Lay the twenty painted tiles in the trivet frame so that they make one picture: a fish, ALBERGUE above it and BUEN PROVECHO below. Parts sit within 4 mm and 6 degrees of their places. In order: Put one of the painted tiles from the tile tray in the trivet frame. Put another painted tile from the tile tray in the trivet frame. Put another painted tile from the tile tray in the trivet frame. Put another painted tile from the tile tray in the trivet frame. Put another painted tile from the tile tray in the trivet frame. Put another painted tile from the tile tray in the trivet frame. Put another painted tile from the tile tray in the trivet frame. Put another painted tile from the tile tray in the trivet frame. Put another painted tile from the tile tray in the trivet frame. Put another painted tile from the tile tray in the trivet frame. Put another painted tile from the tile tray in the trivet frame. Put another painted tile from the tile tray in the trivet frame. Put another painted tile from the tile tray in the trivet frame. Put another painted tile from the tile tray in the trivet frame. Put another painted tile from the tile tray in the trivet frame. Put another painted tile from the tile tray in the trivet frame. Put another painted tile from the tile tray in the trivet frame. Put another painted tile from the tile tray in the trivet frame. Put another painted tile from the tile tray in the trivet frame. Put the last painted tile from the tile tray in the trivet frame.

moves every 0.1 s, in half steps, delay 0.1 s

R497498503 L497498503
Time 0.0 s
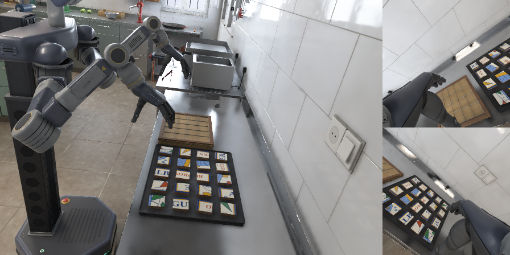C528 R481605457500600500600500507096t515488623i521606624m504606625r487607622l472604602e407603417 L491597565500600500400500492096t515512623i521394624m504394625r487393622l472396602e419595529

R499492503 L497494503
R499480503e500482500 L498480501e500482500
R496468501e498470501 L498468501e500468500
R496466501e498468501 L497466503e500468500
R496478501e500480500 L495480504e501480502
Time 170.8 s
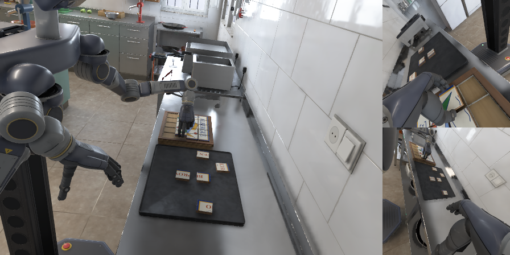C528 R455612377500600500575500566096t515488623i521606624m504606625r487607622l472604602e398624343 L507669564500600506500494600051t515487624i524421625m506421625r490457556l478458551e439624568

L496506501
L498508501500502500500e501498502
L498508501e499498503
L497506499e498500501
L497506499
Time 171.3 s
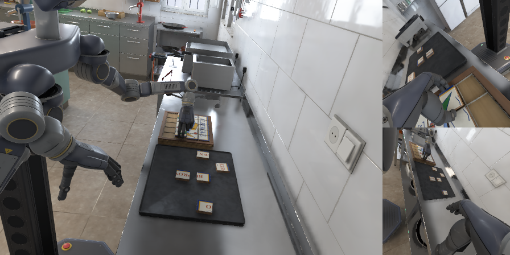C528 R455612377500600500575500566096t515488623i521606624m504606625r487607622l472604602e398624343 L507671565499600506501494600051t515487624i524421625m506421625r490457556l478458551e440624568

hold
hold
Lt500492500i500504500m500504500
L498500501t501500500i500500501m500500501
Lt500502500i500498500m500498500
L498498501t500502500i500497500m500497500
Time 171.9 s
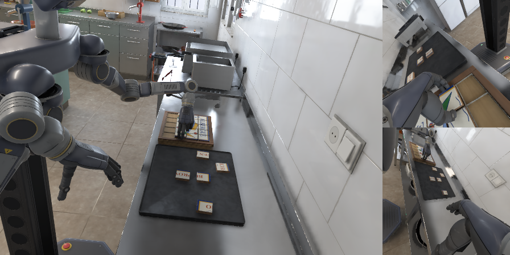C528 R455612377500600500575500566096t515488623i521606624m504606625r487607622l472604602e398624343 L507672565500600506501494600054t515489624i524420626m506420626r490457556l478458551e440624568

L497492499t500503500i500496500m500495500
L499484496t500507500i500492500m500490500r500501502l500501501
L502476487500492500500t500507500i500492500r500503503l501502505
L508472472500484500500r500502506l500501504
L516474451499472498500r500501504l501502504
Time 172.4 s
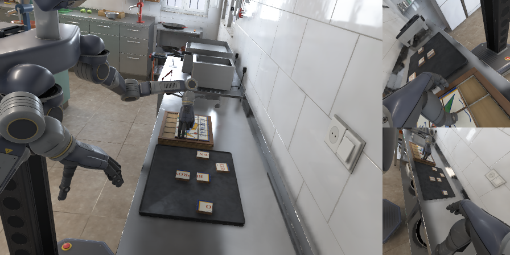C528 R455612377500600500575500566096t515488623i521606624m504606625r487607622l472604602e398624343 L508668563499600506497494600070t515496624i524411626m506411626r490459558l478460553e439625568

L522478432497462499500r500500503l500501505
L527484415497452499500r500500502e486534477
L534490403497446499500r500500502e487538473
L534494398497442499500r500500502
L532498399497442499500r500500502l501500501
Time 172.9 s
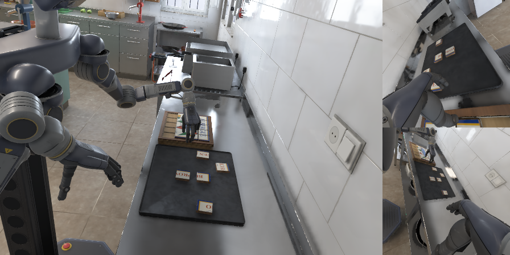C528 R455612377500600500575500566096t515488623i521606624m504606625r487607622l472604602e398624343 L516664538498600504452495588072t515497624i524410626m506410625r490460563l478461559e436634561

L532498399497442499500r500500502
L532498399497442497500r500500502
L532500399497444497500
L532502399497444497500e527518462
L535504400499442498500
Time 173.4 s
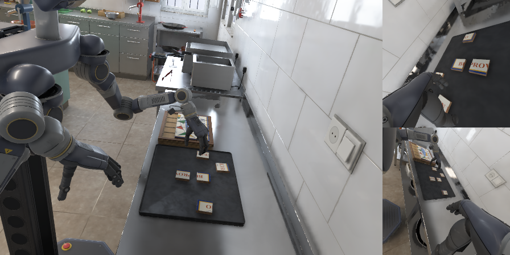C528 R455612377500600500575500566096t515488623i521606624m504606625r487607622l472604602e398624343 L525664513498600501417498555072t515497624i524410626m506410625r490460566l479461560e439642550

L534510403499442498500
L530516410499448496500
L524522425499454496500
L518524446499466498500
L511524463499476498500
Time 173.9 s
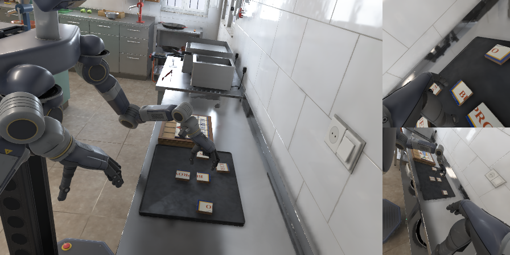C528 R455612377500600500575500566096t515488623i521606624m504606625r487607622l472604602e398624343 L534669488500600500400500509072t515497624i524410626m506410625r490460566l479461560e450644537

L506516481499486498500
L502510493
hold
L498500501500500500500
hold
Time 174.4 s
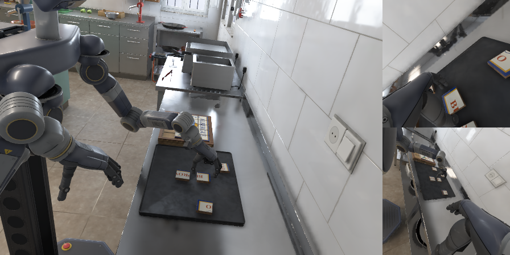C528 R455612377500600500575500566096t515488623i521606624m504606625r487607622l472604602e398624343 L535671485500600500400500503072t515497624i524410626m506410625r490460566l479461560e451645535

hold
hold
hold
L497500503
L497500505
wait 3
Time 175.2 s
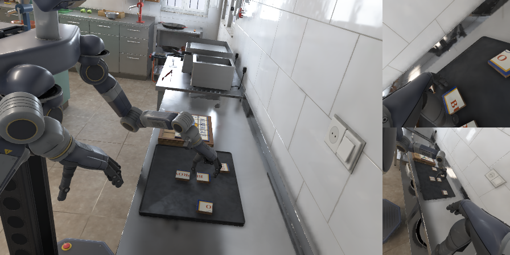C528 R455612377500600500575500566096t515488623i521606624m504606625r487607622l472604602e398624343 L535671485500600500400500503072t515497624i524410626m506410625r490460566l479461560e451645535

L498508501t500494500i500504500m500505500
L500516500500498500500
L500518500t500494500m500505500
L498514501t500495500i500504500m500505500
Lt500495500i500504500m500505500
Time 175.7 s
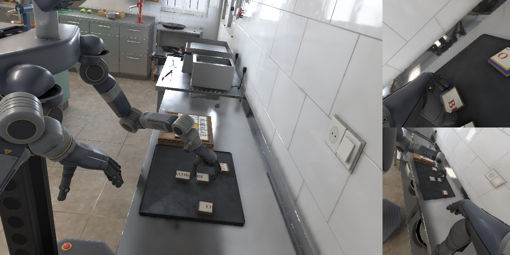C528 R455612377500600500575500566096t515488623i521606624m504606625r487607622l472604602e398624343 L535675485500600500400500502061t515491624i524414626m506416626r490460566l479461560e450646534

Lt500495500i500504500m500505500
Lt500496500i500504500m500505500
Lt500501500i500505500m500501500
Li500505500
Lt500499500i500500499m500501500
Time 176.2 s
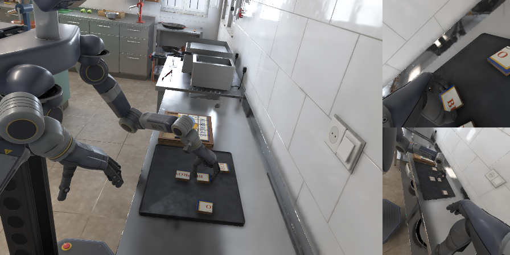C528 R455612377500600500575500566096t515488623i521606624m504606625r487607622l472604602e398624343 L535675485500600500400500502054t515489624i524420626m506419626r490460566l479461560e450646534

Lt500491500i500501500m500504499r500500499l500500499
Lt501485499i499503500m500507499r500500497l500500497
Lt501484498i499506499m500508498l501500497
Li499507499r500500497
L498498501t500485498i500508499m500509498r500500497l501499497
L498488501e506492506
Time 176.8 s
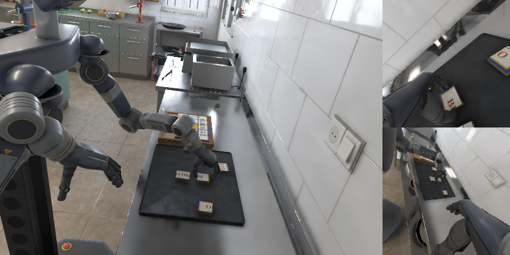C528 R455612377500600500575500566096t515488623i521606624m504606625r487607622l472604602e398624343 L535675485500600500400500502051t516486624i524420625m506420625r490460562l479461557e450646534

L497476503r500500497e509490510
L495464516500496500500r500500497l500500498
L489456531500490500500
L483458552499484498500t501485498r500499498l500500498
L475466573499478498500
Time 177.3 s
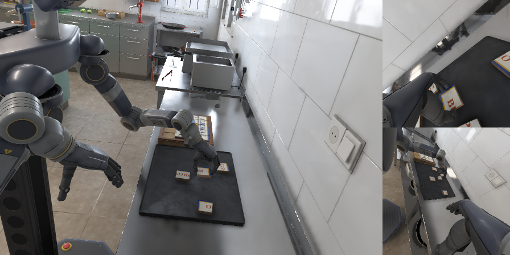C528 R455612377500600500575500566096t515488623i521606624m504606625r487607622l472604602e398624343 L533666491501600500400501495051t515487624i524420625m507420625r491460558l479460553e450645537

L471474592500472500500
L468482603500466500500r499499499l500499499e457512516
L467492605502466499500e452514514
L467498605502466499500e451516505
L467498605502466499500r500499499l500499499e454514500
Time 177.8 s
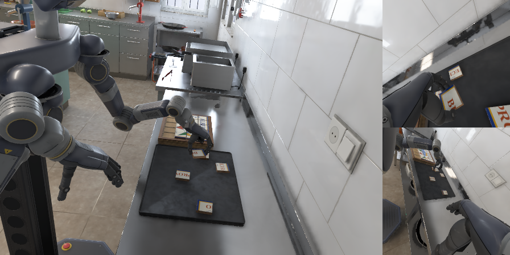C528 R455612377500600500575500566096t515488623i521606624m504606625r487607622l472604602e398624343 L526662515502600501405502469051t515487624i524420625m507420625r490458557l479459552e437649539

L467498605502466499500e458512499
L467500605501466497500e462510500
L467500605501466497500
L467500605500466500500
L467500605500466500500
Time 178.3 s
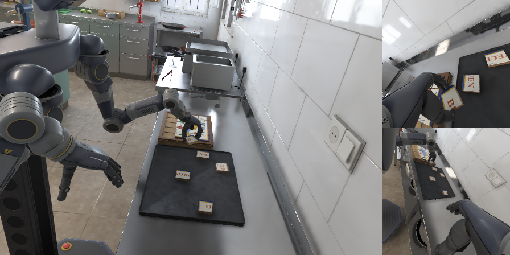C528 R455612377500600500575500566096t515488623i521606624m504606625r487607622l472604602e398624343 L516662547503600502422503437051t515486624i524420625m507420625r490458556l478458551e427652539

L466500604502466499500
L466498604504466499500e488496514
L467498605502466499500e492492520
L467500605502466499500e496490520
L467500605502466499500e499488521
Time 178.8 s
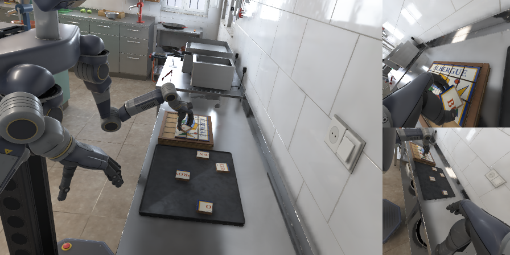C528 R455612377500600500575500566096t515488623i521606624m504606625r487607622l472604602e398624343 L509663573503600503443504418051t515487624i524420625m507420625r490458556l478458551e424651542

L467498605502466499500e502486525
L467498605502464499500e505484528
L466500604502466499500e505482530
L466504604504466499500e508480531
L468508601504466499500
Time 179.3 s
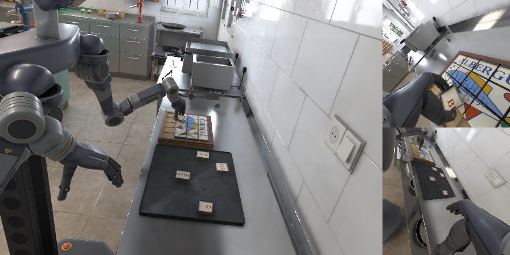C528 R455612377500600500575500566096t515488623i521606624m504606625r487607622l472604602e398624343 L499663605502600506476506403051t515487624i524420625m507420625r490458556l478458551e425646550

L471514592503470501500
L475516580502474499500
L481518559502480499500
L486518540502486499500
L492512521
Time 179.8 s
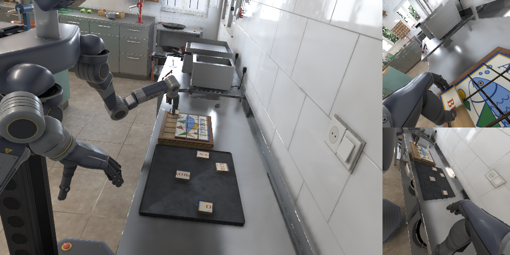C528 R455612377500600500575500566096t515488623i521606624m504606625r487607622l472604602e398624343 L494668624500600507497507400051t515487624i524420625m507420625r490458556l478458551e428642555

L496506508502498499500
Lt502485498r500499500
L497500499
hold
hold
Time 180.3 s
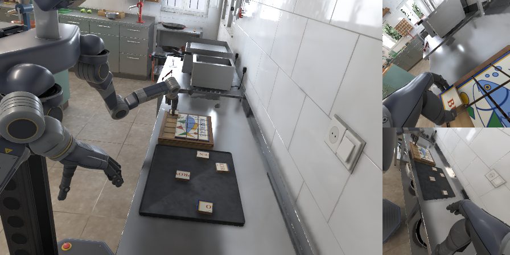C528 R455612377500600500575500566096t515488623i521606624m504606625r487607622l472604602e398624343 L493669626500600508499508400051t516487624i524420625m507421625r490457556l478458551e428642555

hold
hold
L499498496
hold
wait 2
L495498497499502503500
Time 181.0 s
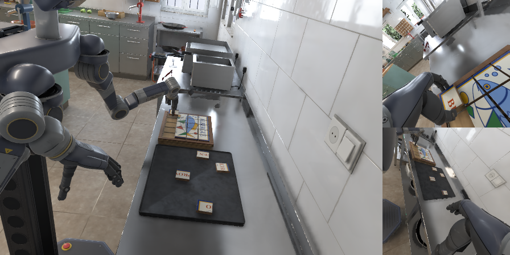C528 R455612377500600500575500566096t515488623i521606624m504606625r487607622l472604602e398624343 L493669625500600508499508400051t516487624i524420625m507421625r490457556l478458551e428642555

L491498497
L492502496500502500500
L495510497
L498512501
L498512501
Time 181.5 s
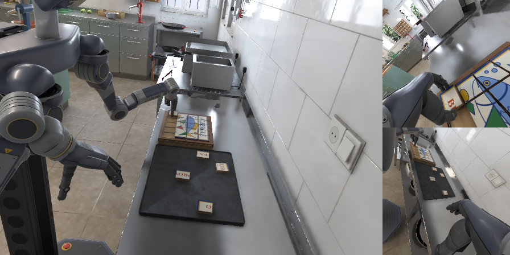C528 R455612377500600500575500566096t515488623i521606624m504606625r487607622l472604602e398624343 L492672625499600507497507400051t516487624i524420625m507421625r490457556l478458551e427643554

L499508498
L499504498
L499502498t500485498
L497500499
hold
hold
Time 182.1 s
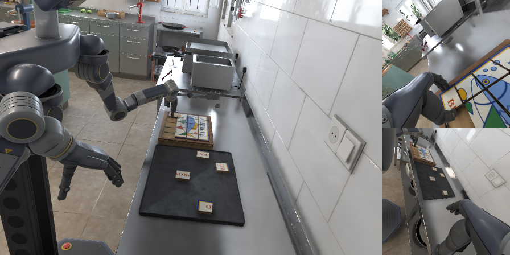C528 R455612377500600500575500566096t515488623i521606624m504606625r487607622l472604602e398624343 L492673625499600507497507400051t516487624i524420625m507421625r490457556l478458551e427643553

Lt500492499i499504500m500504499
L498498501t501500500i499500500m500501500
Lt500501500i500498500m500498500
L497496499t500502500i500497500m500497500
L497490499t500503500i501496500m500495500e497494509
L499482498t500507500i500493500m500492500r500501502l500501501
L505474488500506500500t499508500i500493500m500492500r500500504l501503503
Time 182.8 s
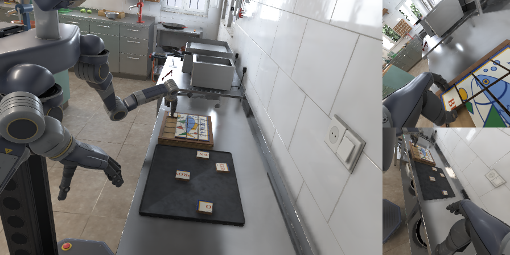C528 R455612377500600500575500566096t515488623i521606624m504606625r487607622l472604602e398624343 L492671625499600507497507400061t516491624i524415625m507415625r490457556l478459551e426642555

L510470474500514500500r500501505l501502505
L518470452498522501500r500501503
L527474434498530501500i500499500r500503504l500500502
L537480419498540501500r500502503l500500502
L539488407498544501500r500502503
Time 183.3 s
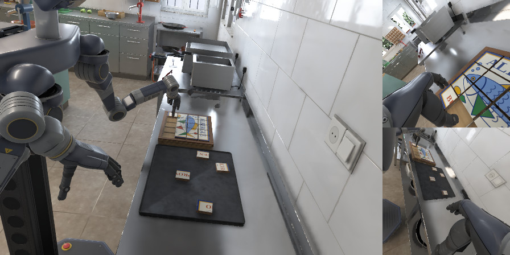C528 R455612377500600500575500566096t515488623i521606624m504606625r487607622l472604602e398624343 L499664610500600506474506404072t515497624i524410625m507410625r490460563l479461556e425645551

L540494405497546499500r500500502l500500502e489514480
L540496405496546499500t500499500r500500502l500500502
L540498405496546501500
L542500404498546501500l500500502
L543500406498546501500
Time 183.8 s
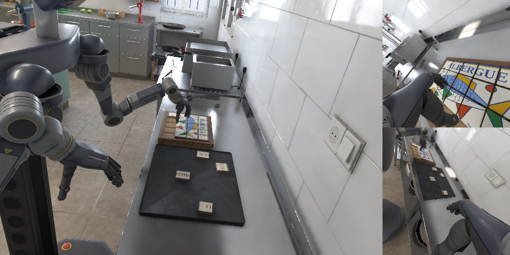C528 R455612377500600500575500566096t515488623i521606624m504606625r487607622l472604602e398624343 L510663584502600504435504424072t515497624i524410625m507410625r490460566l478461559e424648546

L541498407496546501500e506500500
L540498405496548501500e510496505
L540498405498546501500e515496506
L543500406498546501500
L543500406498546501500
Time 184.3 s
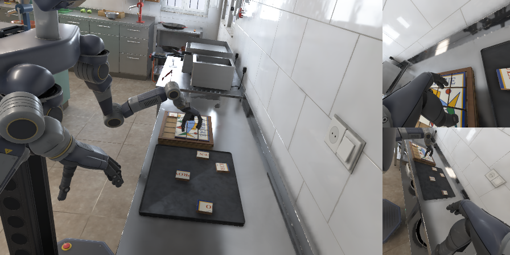C528 R455612377500600500575500566096t515488623i521606624m504606625r487607622l472604602e398624343 L522663558501600501409502459072t515497624i524410625m507410625r490460566l478461560e428648547

L541504407498546501500
L539510407498546501500
L537516414498540501500e532486507
L531520427498534501500
L522524446498526501500
